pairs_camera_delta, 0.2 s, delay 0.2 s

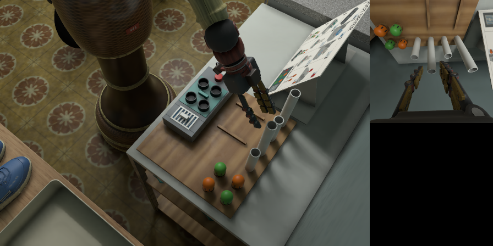R 222 -24 952, 48 69 55, 61 -71 36, 49. Camera 1067, -3 -47 -88

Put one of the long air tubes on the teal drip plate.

position x=+7 y=+12 z=+8
